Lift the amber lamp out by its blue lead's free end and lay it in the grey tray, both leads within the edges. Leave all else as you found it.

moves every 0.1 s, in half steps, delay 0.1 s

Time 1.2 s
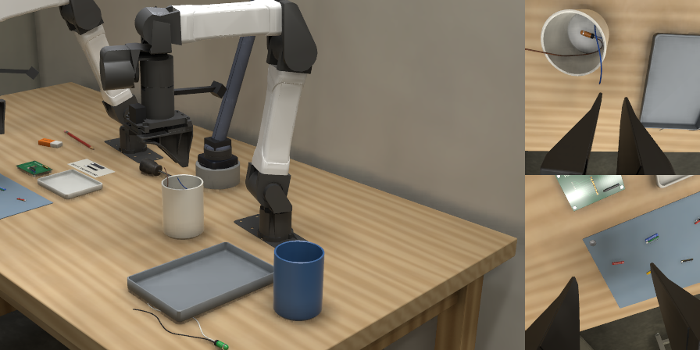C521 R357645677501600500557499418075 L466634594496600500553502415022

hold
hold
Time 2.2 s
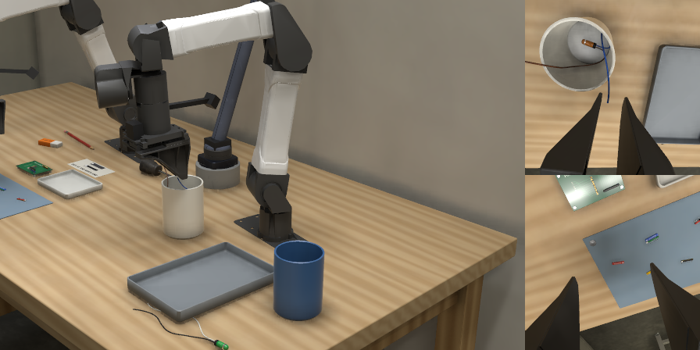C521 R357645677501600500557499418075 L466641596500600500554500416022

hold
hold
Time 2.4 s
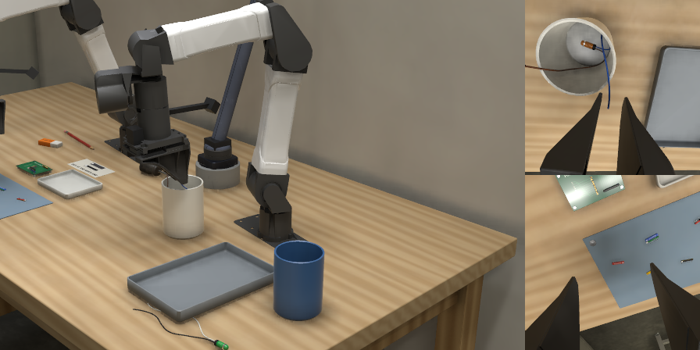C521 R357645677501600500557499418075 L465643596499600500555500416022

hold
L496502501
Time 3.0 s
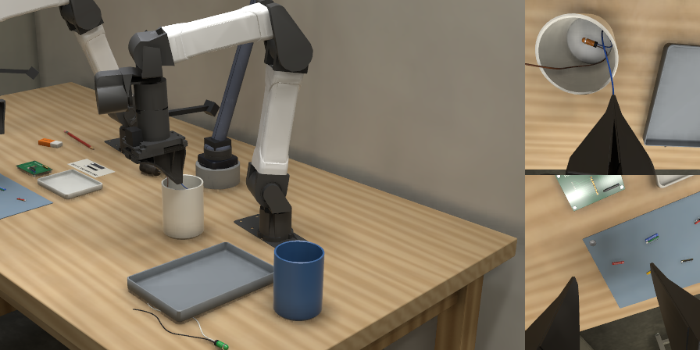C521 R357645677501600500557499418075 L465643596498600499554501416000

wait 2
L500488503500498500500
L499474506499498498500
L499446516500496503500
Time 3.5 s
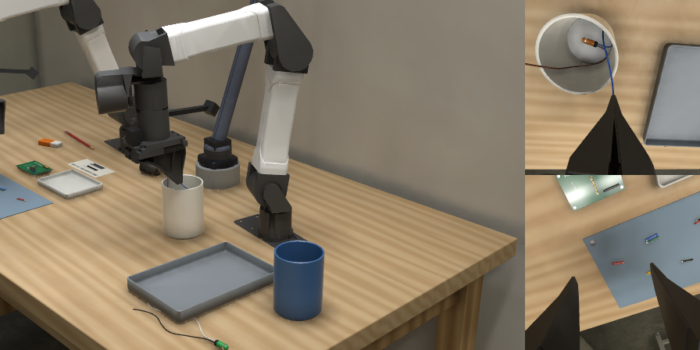C521 R357645677501600500557499418075 L465643596498600499555501416000

L497416530500498510500
L494396549501498524500
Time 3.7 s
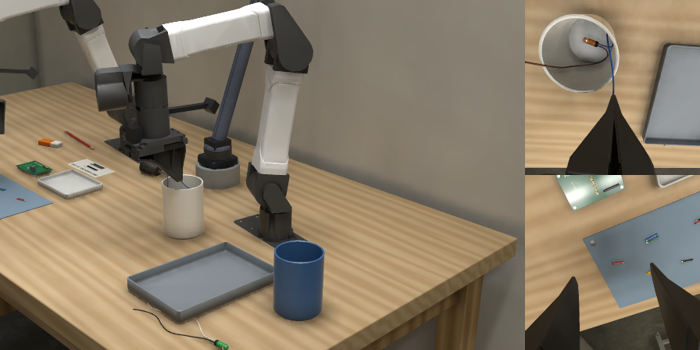C521 R357645677501600500557499418075 L464639597497600499555501416000

L500388567505498536500
L507382572507496547500
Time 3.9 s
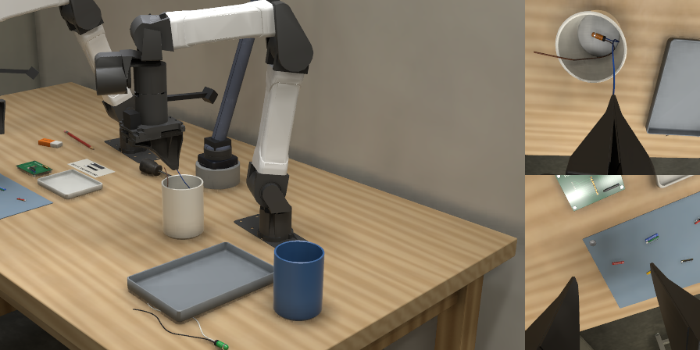C521 R357645677501600500557499418075 L462633600490600498554504416000

L509380566512496553500
L507378547512498556500
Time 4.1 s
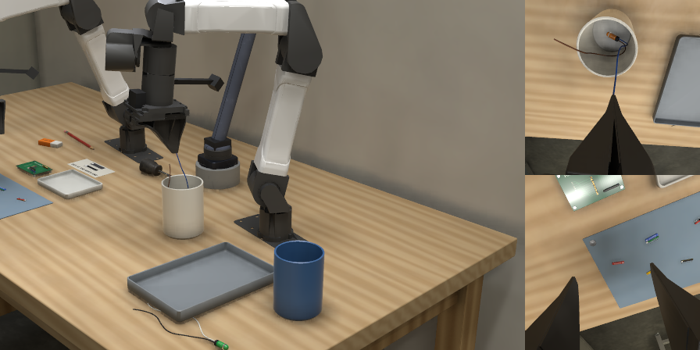C521 R357645677501600500557499418075 L462625604478598499552511416000

L506378528512500556500
L505376516509502556500
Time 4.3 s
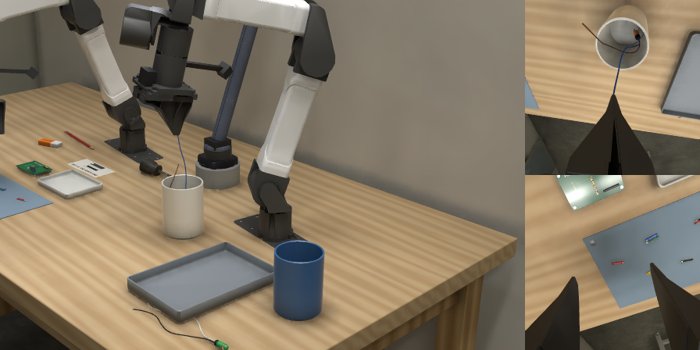C521 R357645677501600500557499418075 L462617606465594501551520416000

L504374509507504557500
L505378506508504554500
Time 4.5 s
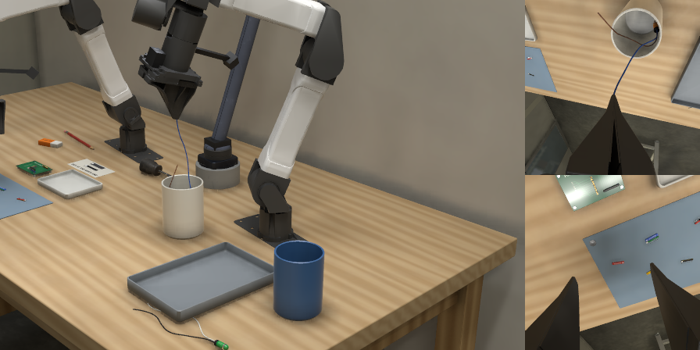C521 R357645677501600500557499418075 L462609607453588502548527417000

L506388505506504548500
L502412506506504535500
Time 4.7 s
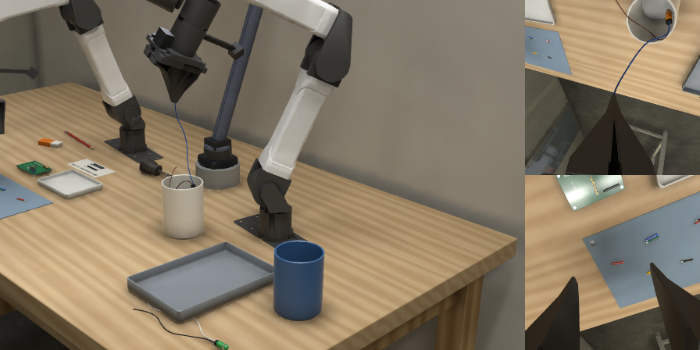C521 R357645677501600500557499418075 L462601606442582502545534417000

L496438505
L495464506
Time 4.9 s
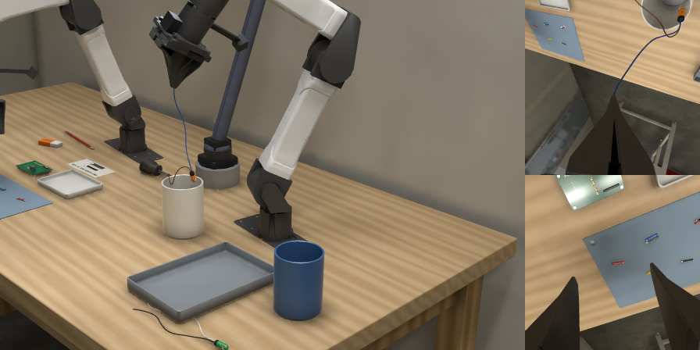C521 R357645677501600500557499418075 L462595607436577503541538417000

hold
hold
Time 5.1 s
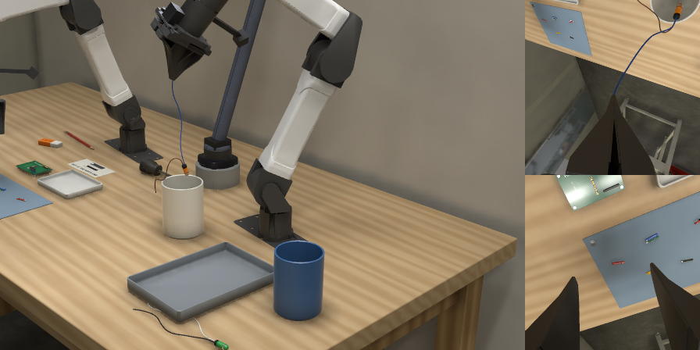C521 R357645677501600500557499418075 L461593607434575504540539417000

L502498503
hold
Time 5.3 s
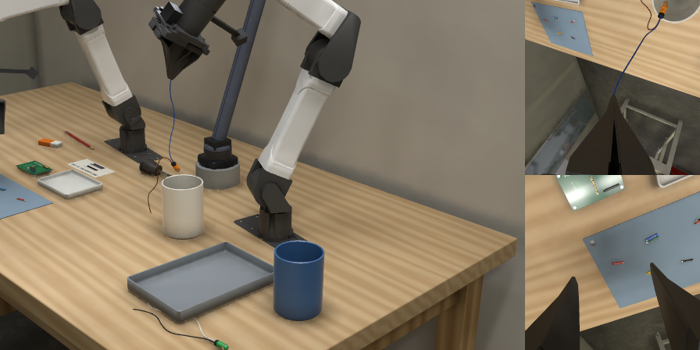C521 R357645677501600500557499418075 L461594607435576504540539417000

hold
hold
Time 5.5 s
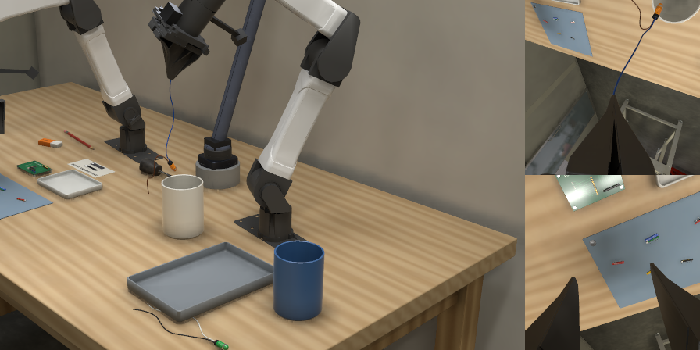C521 R357645677501600500557499418075 L461594607435576504540539417000

hold
hold
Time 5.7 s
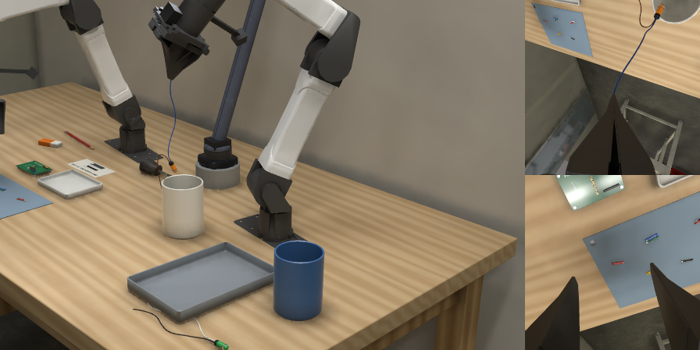C521 R357645677501600500557499418075 L461594607435576505540539417000

hold
hold
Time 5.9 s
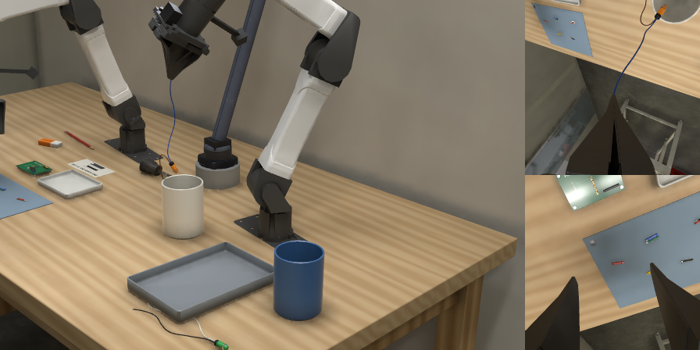C521 R357645677501600500557499418075 L461594607435576505540539417000

hold
hold
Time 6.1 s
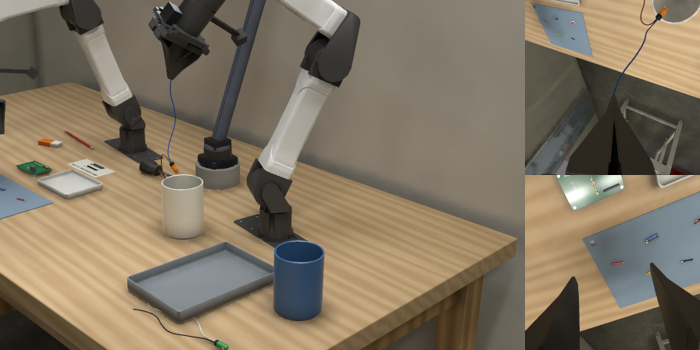C521 R357645677501600500557499418075 L461594607435576505540539417000

hold
hold
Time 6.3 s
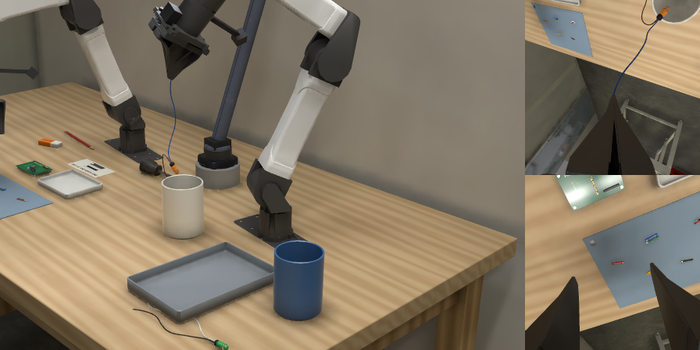C521 R357645677501600500557499418075 L461594607435576505540539417000

hold
hold
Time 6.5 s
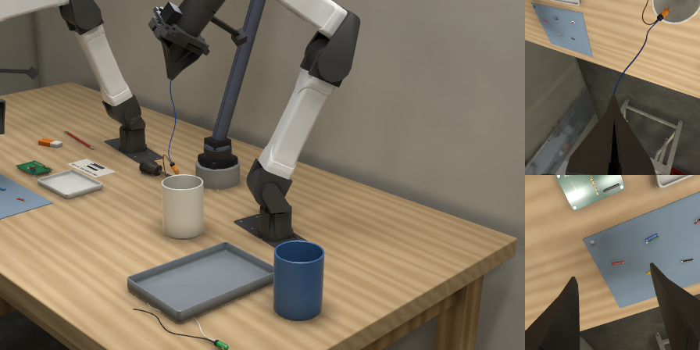C521 R357645677501600500557499418075 L461594607435576505540539417000

hold
hold
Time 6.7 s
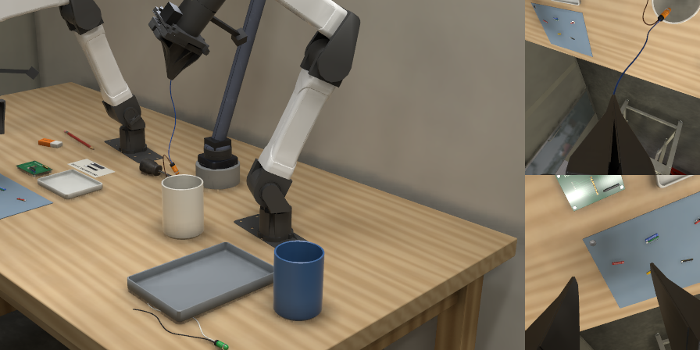C521 R357645677501600500557499418075 L461594607435576505540539417000

hold
hold
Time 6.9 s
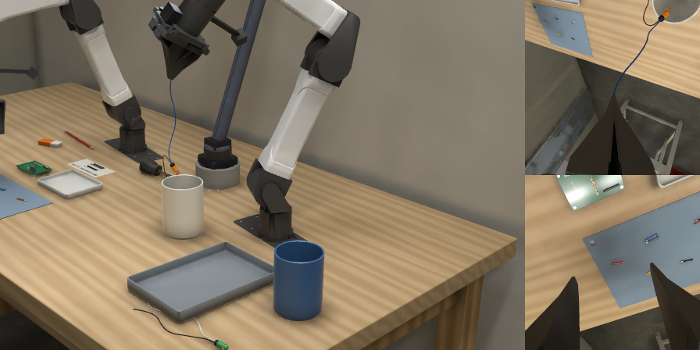C521 R357645677501600500557499418075 L461594607435576505540539417000

hold
hold
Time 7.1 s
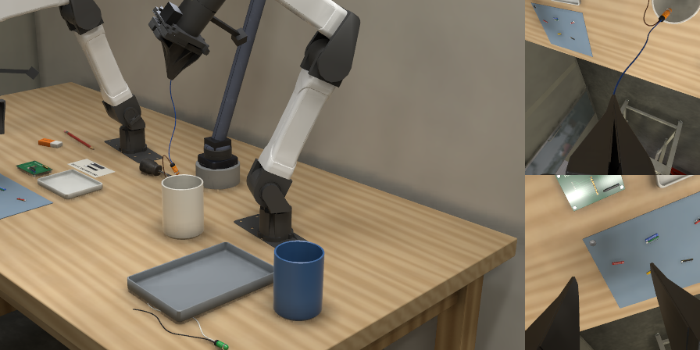C521 R357645677501600500557499418075 L461594607435576505540539417000

hold
hold
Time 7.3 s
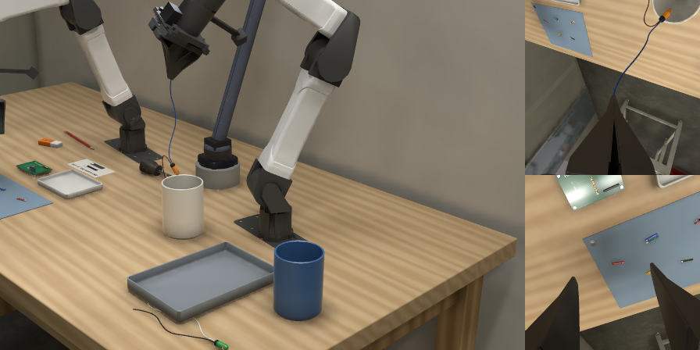C521 R357645677501600500557499418075 L461594607435576505540539417000

hold
hold
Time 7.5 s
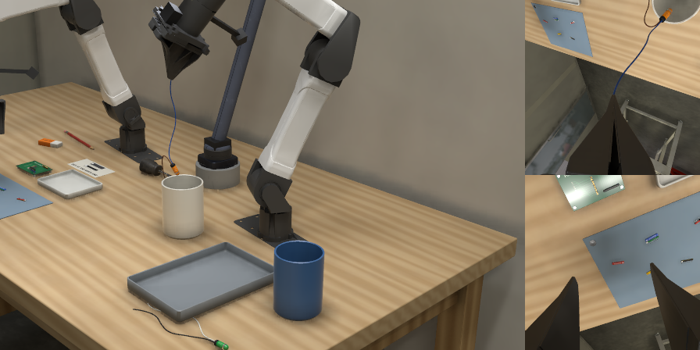C521 R357645677501600500557499418075 L461594607435576505540539417000

hold
hold
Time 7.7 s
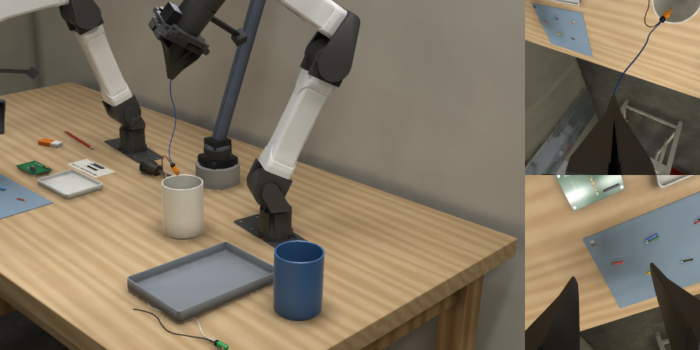C521 R357645677501600500557499418075 L461594607435576505540539417000

L500494493504494499500
L494490482506486501500
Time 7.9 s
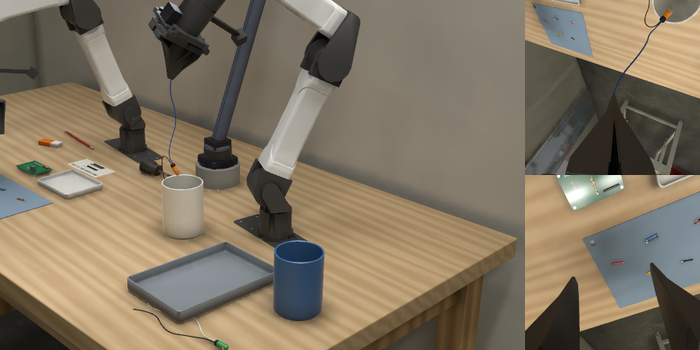C521 R357645677501600500557499418075 L461594607435576505540539417000

L488484464507472502500
L482478449509462506500
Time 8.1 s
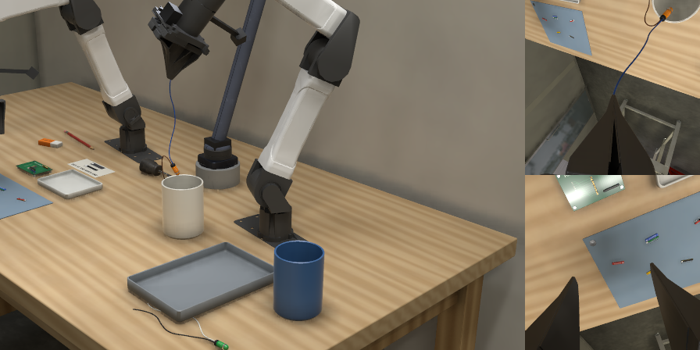C521 R357645677501600500557499418075 L460593605435576502543540419000

L482474436510452510500
L487472425510446513500
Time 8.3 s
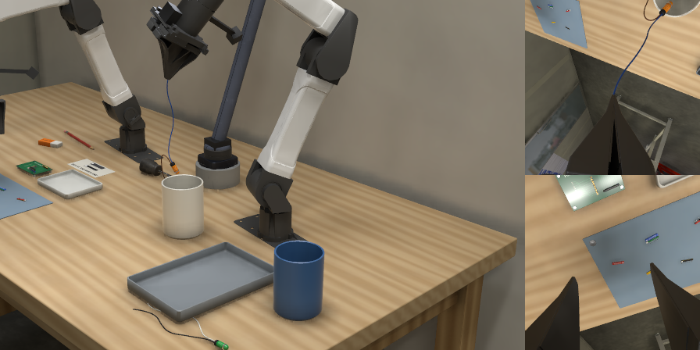C521 R357645677501600500557499418075 L459592601434575497550541424000

L493470420509442516500
L501468417508442517500
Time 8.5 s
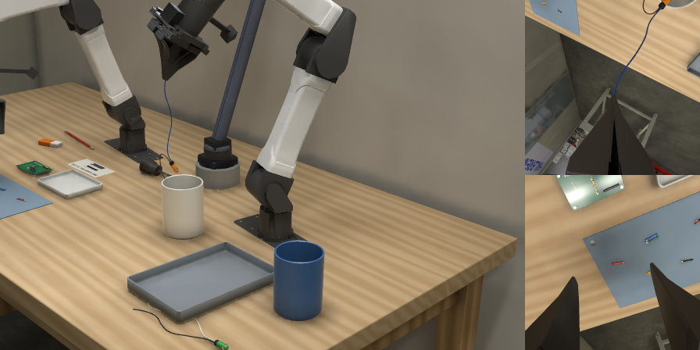C521 R357645677501600500557499418075 L460592596434575490559543432000

L510470420508442517500
L521474422508442517500
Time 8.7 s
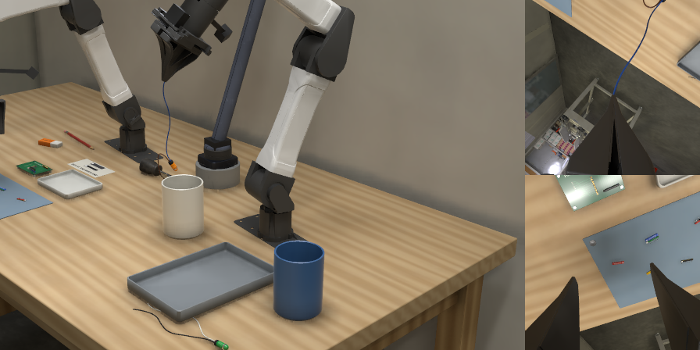C521 R357645677501600500557499418075 L460591590435574482567545441000

L531480427508442517500
L539484431506442515500
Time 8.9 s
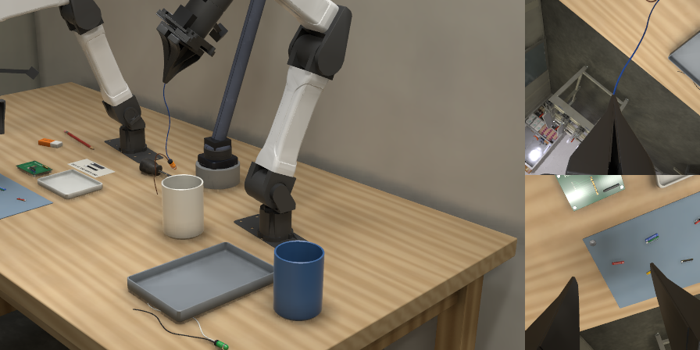C521 R357645677501600500557499418075 L462590584437573475574547452000

L544490435508442514500
L545498436508444511500
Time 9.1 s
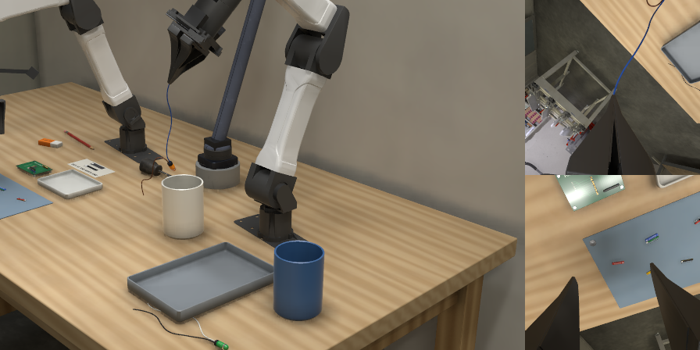C521 R357645677501600500557499418075 L466589579438571466578550462000

L545504436510444510500
L544506435510444507500
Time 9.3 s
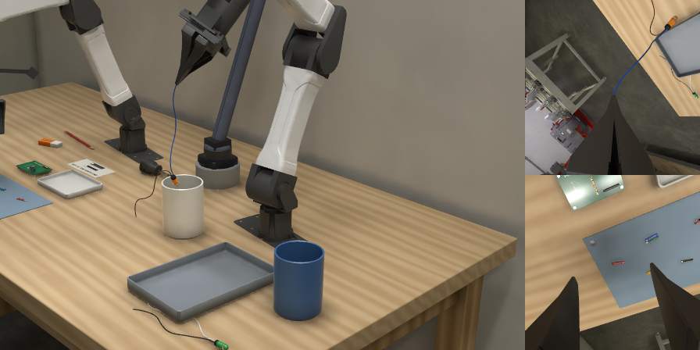C521 R357645677501600500557499418075 L469589575443571460582551474000

L545508429510442507500
L547510423512442506500
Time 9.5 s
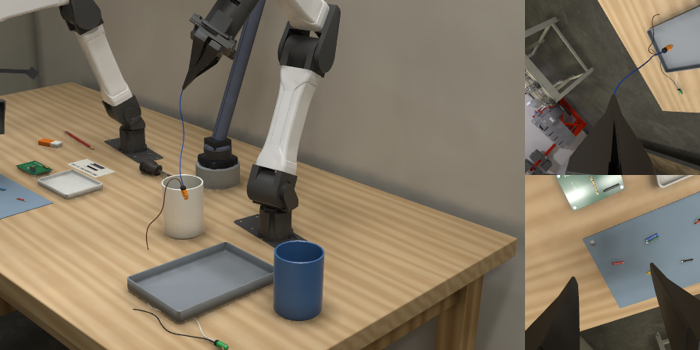C521 R357645677501600500557499418075 L473590571448572454584552486000

L549510419512440506500
L551510415512440506500
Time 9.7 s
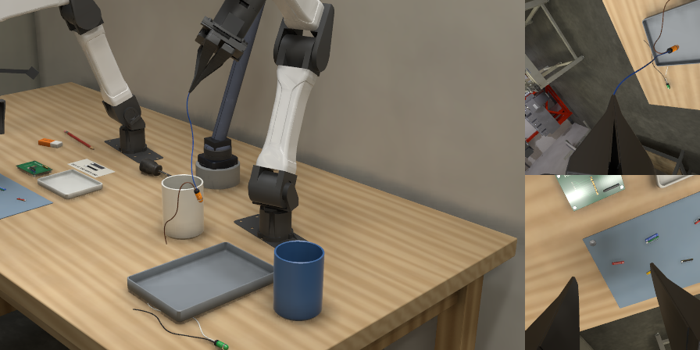C521 R357645677501600500557499418075 L477590566453572449585553498000

L547508420511444504500
L543502428508448507500
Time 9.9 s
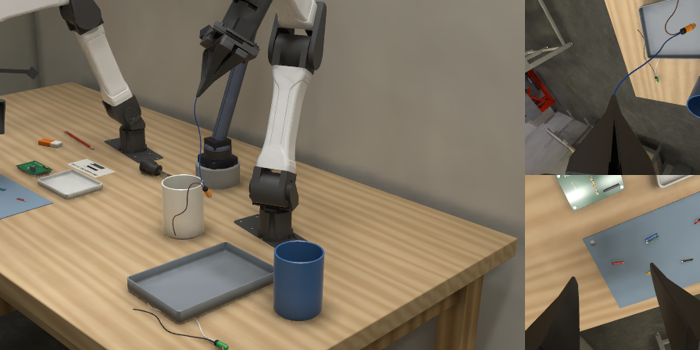C521 R357645677501600500557499418075 L480591561460574446584554511000

L539498441504456505500
L530496453501464504500
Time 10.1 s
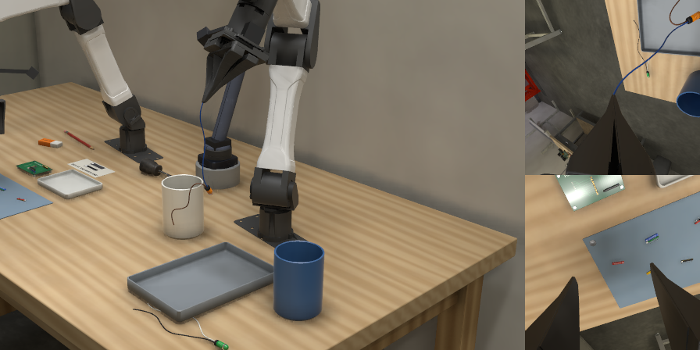C521 R357645677501600500557499418075 L483592557465575444582554521000

L521494464
hold
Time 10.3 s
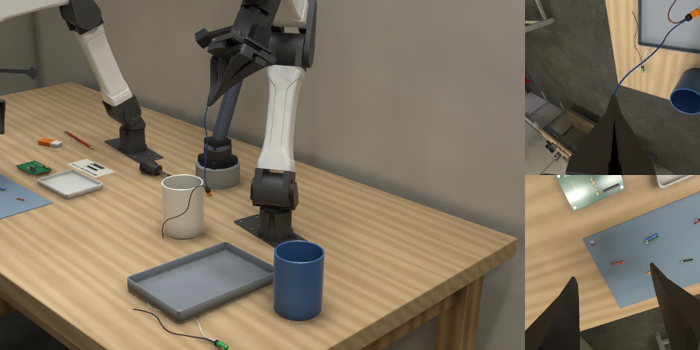C521 R357645677501600500557499418075 L484592555468575442580554526000

hold
L505492484497492502500
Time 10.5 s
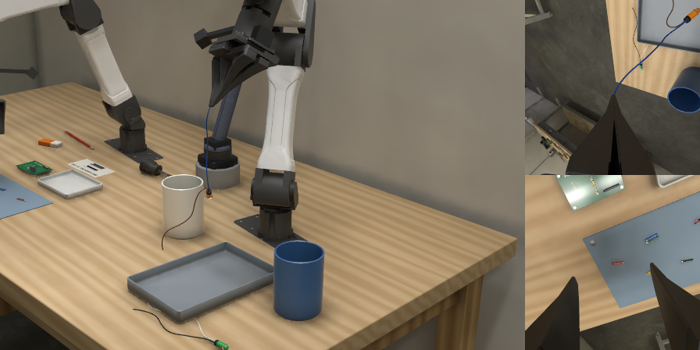C521 R357645677501600500557499418075 L485592554469575442579554528000

hold
hold
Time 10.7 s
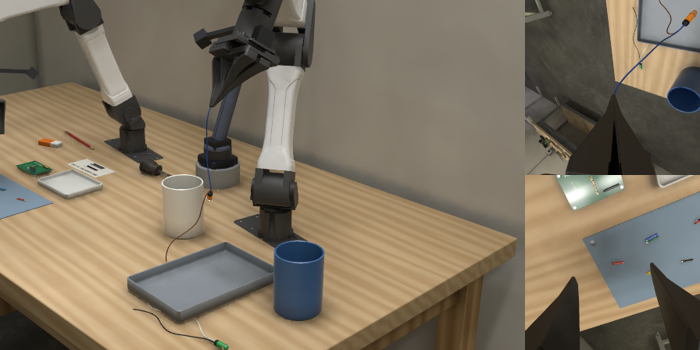C521 R357645677501600500557499418075 L485592554469575442579555529000

hold
hold
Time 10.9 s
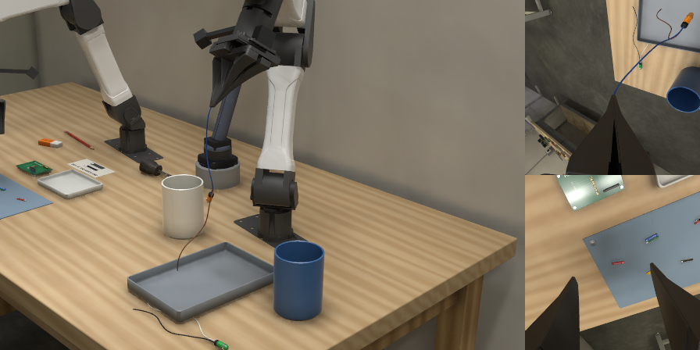C521 R357645677501600500557499418075 L485592554469575442579555529000

hold
hold
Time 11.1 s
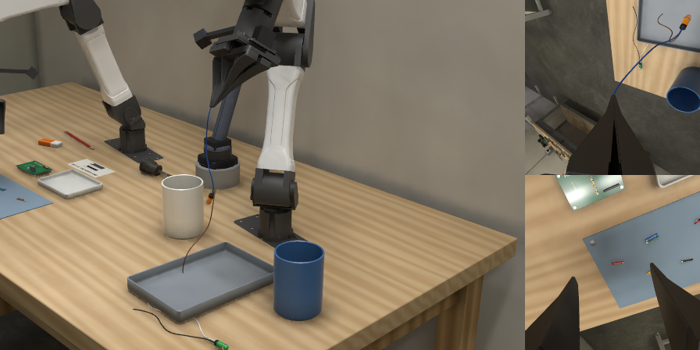C521 R357645677501600500557499418075 L485592554469575442579555529000

hold
hold
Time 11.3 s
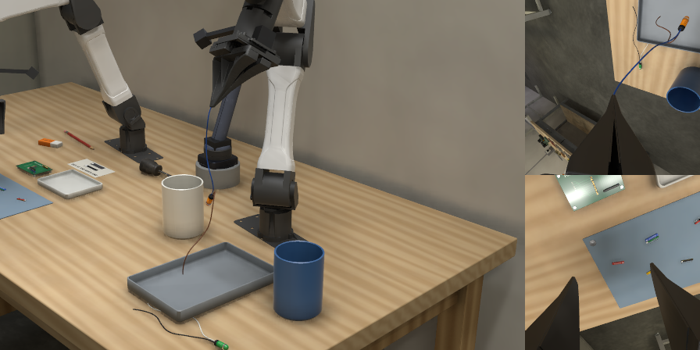C521 R357645677501600500557499418075 L485592554469575442579555529000

hold
hold
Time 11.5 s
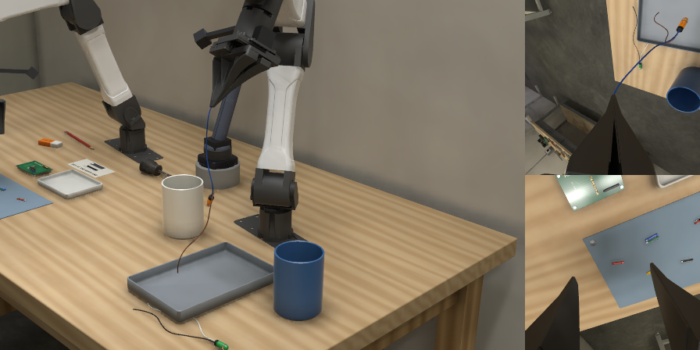C521 R357645677501600500557499418075 L485592554469575442579555529000

hold
hold
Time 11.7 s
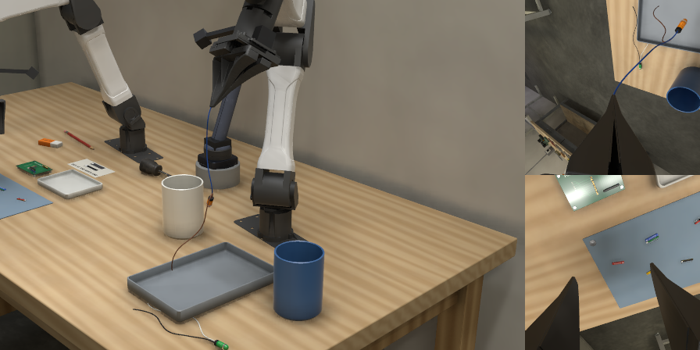C521 R357645677501600500557499418075 L485592554469575442579555529000

hold
hold
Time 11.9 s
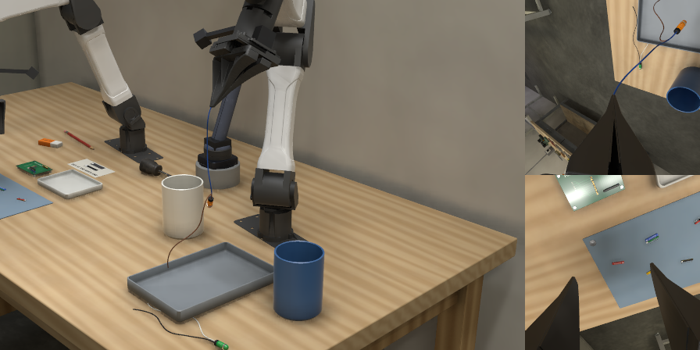C521 R357645677501600500557499418075 L485592554469575442579555529000

hold
hold
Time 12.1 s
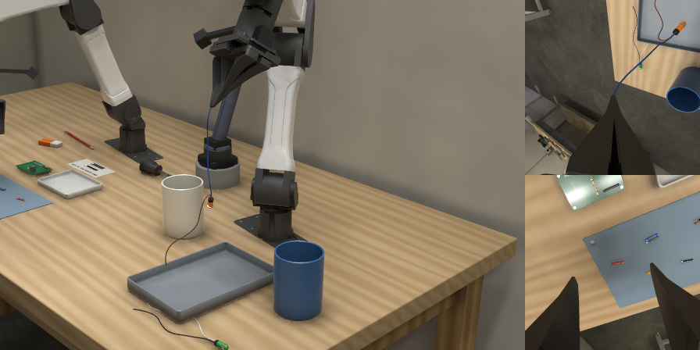C521 R357645677501600500557499418075 L485592554469575442579555529000

hold
hold
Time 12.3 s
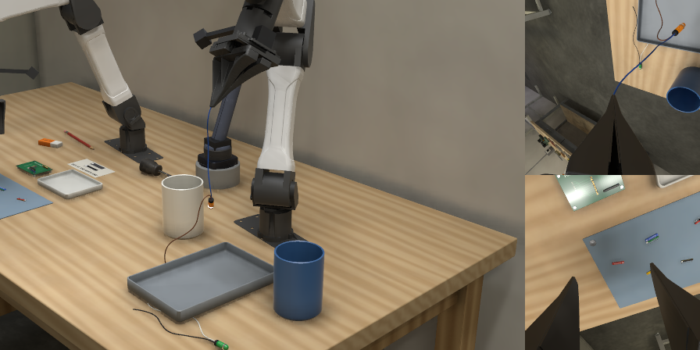C521 R357645677501600500557499418075 L485592554469575442579555529000

hold
hold
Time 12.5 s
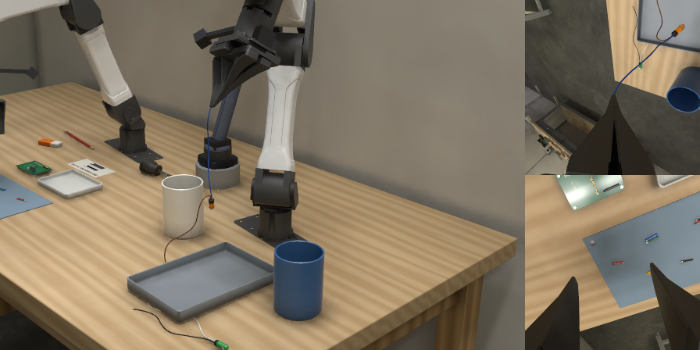C521 R357645677501600500557499418075 L485592554469575442579555529000

hold
hold
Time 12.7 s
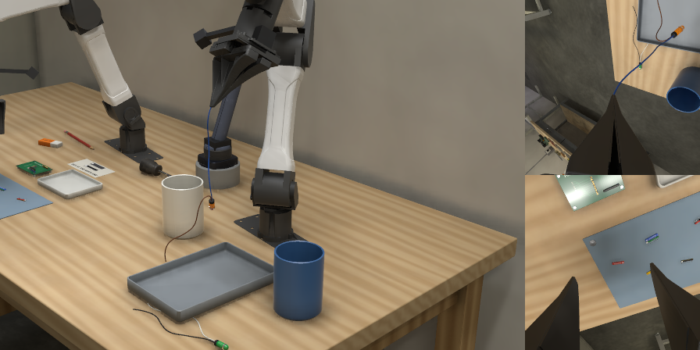C521 R357645677501600500557499418075 L485592554469575442579555529000

hold
hold
